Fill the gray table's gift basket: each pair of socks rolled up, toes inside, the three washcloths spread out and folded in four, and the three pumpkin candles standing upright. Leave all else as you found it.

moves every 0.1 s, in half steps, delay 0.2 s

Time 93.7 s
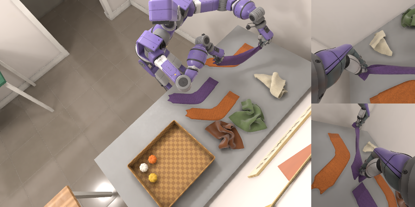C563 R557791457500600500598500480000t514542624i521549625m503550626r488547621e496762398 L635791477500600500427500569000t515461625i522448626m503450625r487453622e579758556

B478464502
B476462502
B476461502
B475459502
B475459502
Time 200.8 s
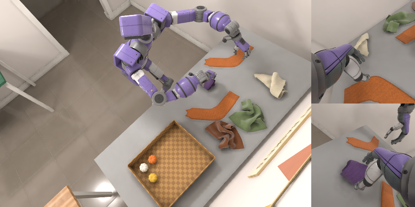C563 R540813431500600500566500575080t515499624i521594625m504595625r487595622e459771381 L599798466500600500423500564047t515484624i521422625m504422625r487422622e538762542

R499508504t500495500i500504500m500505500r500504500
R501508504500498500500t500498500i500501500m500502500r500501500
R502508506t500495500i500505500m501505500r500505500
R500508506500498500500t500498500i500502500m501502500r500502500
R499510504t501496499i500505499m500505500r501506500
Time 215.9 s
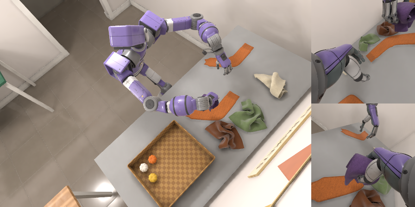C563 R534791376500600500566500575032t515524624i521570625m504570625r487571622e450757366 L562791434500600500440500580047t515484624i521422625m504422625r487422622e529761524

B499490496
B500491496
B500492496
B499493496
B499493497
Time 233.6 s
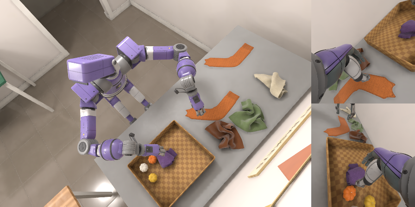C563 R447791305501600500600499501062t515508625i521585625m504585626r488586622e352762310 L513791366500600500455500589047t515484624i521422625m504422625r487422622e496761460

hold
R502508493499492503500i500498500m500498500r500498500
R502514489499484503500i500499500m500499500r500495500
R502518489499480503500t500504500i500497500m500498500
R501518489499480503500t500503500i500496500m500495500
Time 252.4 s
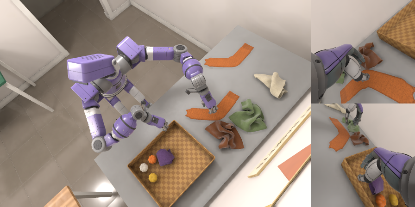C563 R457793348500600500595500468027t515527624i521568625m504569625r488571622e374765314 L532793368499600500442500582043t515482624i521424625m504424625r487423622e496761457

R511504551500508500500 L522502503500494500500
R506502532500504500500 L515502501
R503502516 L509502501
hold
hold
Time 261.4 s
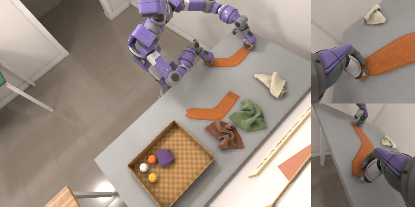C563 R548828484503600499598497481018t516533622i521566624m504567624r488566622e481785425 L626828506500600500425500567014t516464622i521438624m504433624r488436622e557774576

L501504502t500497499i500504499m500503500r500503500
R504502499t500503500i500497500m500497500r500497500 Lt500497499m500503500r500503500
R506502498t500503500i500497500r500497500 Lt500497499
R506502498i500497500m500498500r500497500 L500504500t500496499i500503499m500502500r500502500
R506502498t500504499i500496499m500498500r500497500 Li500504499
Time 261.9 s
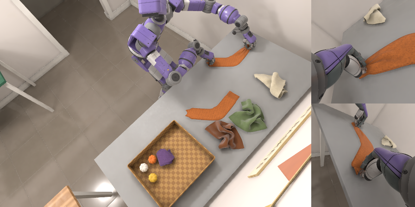C563 R549828483503600499598497481002t517543620i521559623m504562624r488562622e481785425 L626828506500600500425500567002t516458620i521442623m504439623r488440622e557774576

Rt500505498m500498500r500497500 Lt500496499
R504504499i500495499m500498500 Lm500501500r500501500
Rt500506498m500498500 Lt500495499i500504499r500501500
Li500505499m500501500r500501500
Rr500499500 Lm500502500r500501500
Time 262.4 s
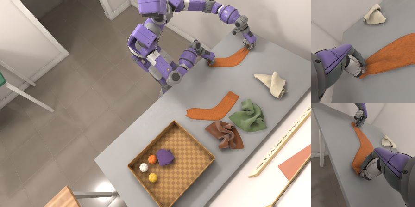C563 R551828483503600499598497481000t517543621i521558624m504557623r488557622e481785426 L626828506500600500425500567000t516457621i521443623m504441623r488442622e557774576

R500504500500500500500t500507498i499495499m500498500 Lt500494498r500502500
Rr500499500 Li499506499
Rt500508497i500494498r500499500 Lm500502500
Ri500493498m500498500r500498500 Lt501493498r500501500
R500502500t501516493i500489496m500496498 Lt502486494i500511496m501504499r500501500
R500500500t502518492i499487495m500495498 L501504502t502483492i500512495m501505498r500502500
R500496500t502519491m500495498 L501498502t502482492i499513495m500506498
R501490497i499486495r500499500 L500492500m500506498
R501482497t502519491m501495498 L501482497r500501500
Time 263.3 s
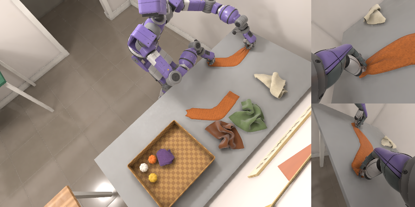C563 R551828483503600499598497481000t516544622i521558625m504555624r488555622e481785426 L626828506500600500425500567000t516453620i521447624m504443624r488446622e557774576

R501474497 L503474495t503486494i500512495m501505499r500502500
R501468496t502520491i500485494m500494498r500499500 L502468493i500513495
R503468495 L500468494t503486493i499514494m500505498
R503474495r500499500 L500472494t503485493m500506498r500501500
R501482497i498484494r500498500 L501480496i498514494r500501500
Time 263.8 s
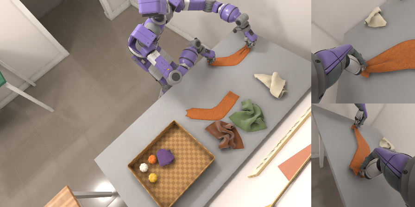C563 R551822482503600499598497481000t516545622i522558625m504555624r488553622e482783425 L626822505500600500425500567000t515451620i522446625m505446624r488448622e558773576

R501490497 L501490497
Rt502519491 Li498515494r500501500
Rt502520490m501494497 Lt504484492m500506497r500501500
R500500500 Lr500501500
Ri498484493 Lr500501500
Lm501506497r500501500
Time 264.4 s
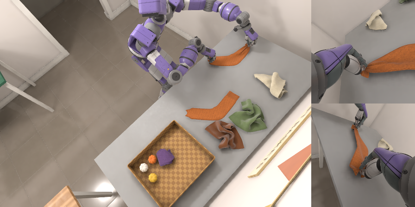C563 R551819482503600499598497481000t516546622i522557625m504554624r488551622e483781424 L627819504500600500425500567000t514451621i522447625m504447624r488450622e559771576

R500496500 L499496498
R499490498 L499490498
R501482496 L499480496
R499472492e503480491 L498470494i497515493
R499460490e504474488 L497460492
R500452487e504472488 L497454491
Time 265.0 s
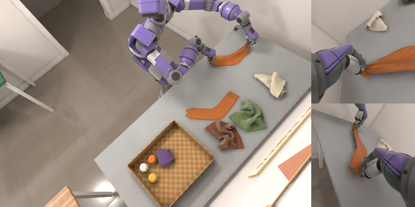C563 R551816481503600499598497481000t516546622i523557625m504554624r488551622e483781424 L626816504500600500425500567000t515451621i522447625m504447624r488451622e559771576

R500448487e507472489 L496448489
R502446487 L496444489t505483491
R500446487 L496446489
R500446487 L496446489
R500450487 L496450489
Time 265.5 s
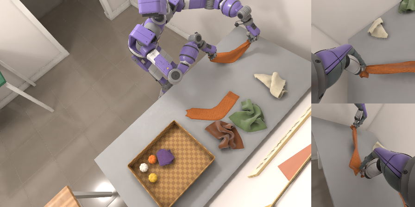C563 R551803478503600499598497481000t516546622i523557625m504554624r488551622e485774421 L625803501500600500425500567000t513451621i518446625m504447624r488451622e561766575

R502454489 L497456491
R501464491 L497464492
R501476496 L498476494
R501486497 L501486496
hold
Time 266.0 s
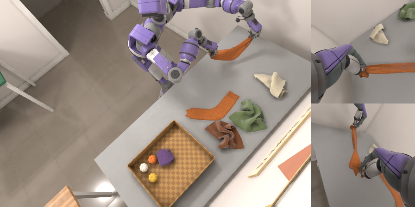C563 R551792475503600499598497481000t516546622i523557625m504554624r488551622e486768419 L625792499500600500425500567000t513451621i518446625m504447624r488451622e562762572

hold
hold
hold
hold
hold
hold
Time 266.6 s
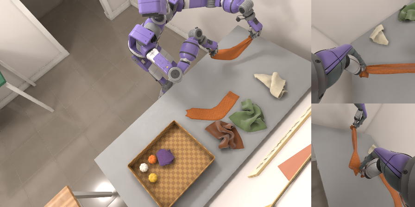C563 R551790475503600499598497481000t516546622i523557625m504554624r488551622e486767419 L625791498500600500425500567000t513451621i518446625m504447624r488451622e563761572

B501498500
B502493499
R499500498 B503488498
B504484497
B505480496
B506475495
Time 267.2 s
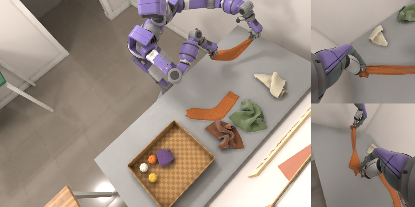C563 R550791472503600499598497481000t516546622i523557625m504554624r488551622e485767417 L624791494499600500426500567000t513451621i518446625m504447624r488451622e562761569

B507471495
B508468494
B509466494
B510464493
B510463493
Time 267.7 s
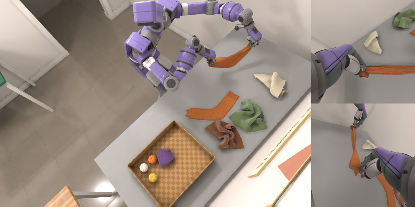C563 R545790456503600499598497479000t516546622i523557625m504554624r488551622e479767403 L619791477500600500427500568000t513451621i518446625m504447624r488451622e559761554

B510461493
B510460493
B510461493
B510462493
B510463493
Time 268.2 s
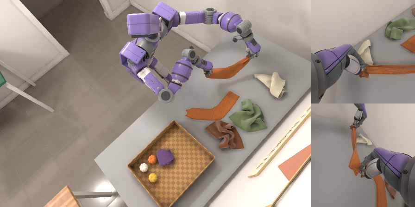C563 R537790433503600499597497476000t516546622i523557625m504554624r488551622e470767383 L611791453500600500429500570000t513451621i518446625m504447624r488451622e553761532

B509465494
B508468494
B507472495
B507475495
L501500502 B506478496
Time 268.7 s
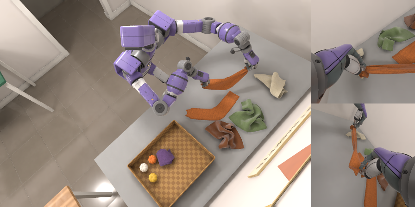C563 R529790413503600499597497474000t516546622i523557625m504554624r488551622e461767364 L604791431500600500430500572000t513451621i518446625m504447624r488451622e548761511

B504483497
B503488498
B502493499
hold
hold
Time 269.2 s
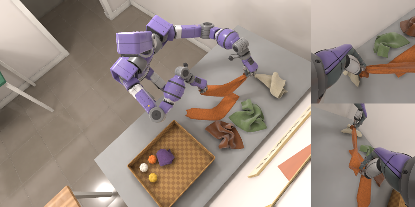C563 R525790403503600499596497473000t516546622i523557625m504554624r488551622e456767353 L600791420500600500431500572000t513451621i518446625m504447624r488451622e545761499

hold
hold
hold
hold
hold
hold
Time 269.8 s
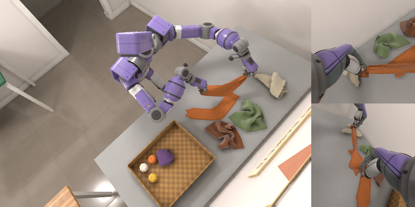C563 R525790403503600499596497473000t516546622i523557625m504554624r488551622e456767353 L600791420500600500431500572000t513451621i518446625m504447624r488451622e544761498

R497500492 L498500494
R497502484 L496502487
R492504471500498500500 L491502473500498500500
R488504460501496502500 L490504463500496500500
R486506446501496502500 L487504454
R484506440501496502500 L485506448500496500500
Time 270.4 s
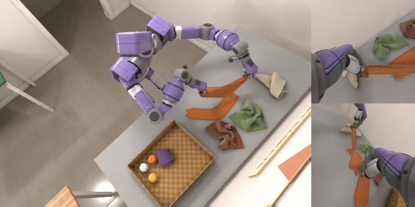C563 R524791399503600499597497474000t516546622i523557625m504554624r488551622e453767351 L599791416499600500430500572000t513451621i518446625m504447624r488451622e544761496

R483508436500496500500 L483506444499496498500
R482506434500494500500 L481506443499496498500
R482506434500494500500 L481506445500496500500
R482508434501496502500 L483506444500496500500
R482508434501496502500e447490482 L483506444500496500500
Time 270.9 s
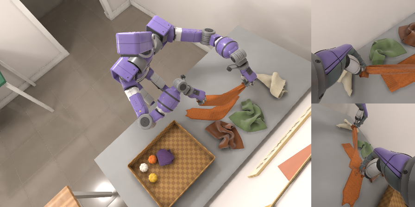C563 R520792383502600499598498478000t516546622i523557625m504554624r488551622e440767344 L595793403500600500428500569000t513451621i518446625m504447624r488451622e544762486

R483506436501496502500e450486483 L484506446499496498500
R483506438501496502500 L484506446499496498500
R483506436500496500500 L483506444500496500500
R483508436500494500500 L483506444500496500500
R484508440 L483508449500496500500
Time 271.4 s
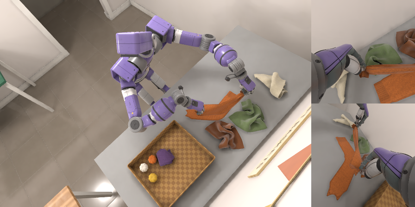C563 R515794366501600500598499482000t516546622i523557625m504554624r488551622e426765339 L591794388500600500426500567000t513451621i518446625m504447624r488451622e542762473

R485510450501496502500 L487510460499496498500
R487514462 L488514470
R490520482 L489518487
R491522499 L491522499500498500500e500506506
R492526509 L493526511
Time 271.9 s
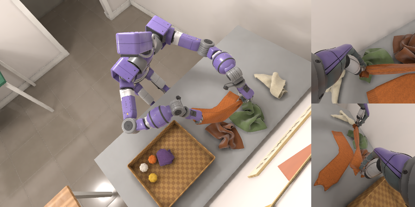C563 R512797353500600500599500486000t516546622i523557625m504554624r488551622e417764338 L587797378500600500424500565000t513451621i518446625m504447624r488451622e539761462

R494526515500498500500 L494526515
R494528519 L493530517
R494526519 L494528521
R492528522 L494526521
R492524522 L494524521
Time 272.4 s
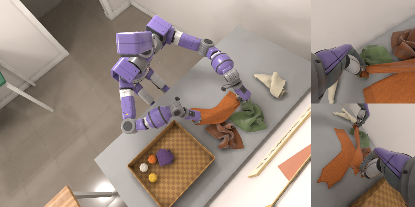C563 R510804356500600500599500487000t516546622i523557625m504554624r488551622e414767338 L585804381500600500423500564000t513451621i518446625m504447624r488451622e539765466

R492524522 L492524520
R492524522 L492524522
R494524521 L492524522
R493524523 L493524523
R493524523 L493524523
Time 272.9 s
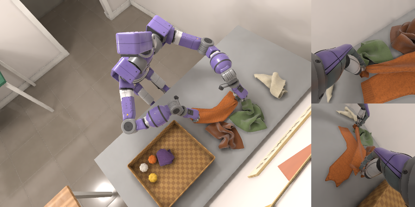C563 R508810361500600500599500487000t516546622i523557625m504554624r488551622e413770339 L583810386500600500423500564000t513451621i518446625m504447624r488451622e540769472

R492524522e499506503 L493524523
R492524522 L492524522
R492524522 L492524522
R491524524 L492522522
R491524524 L493524523
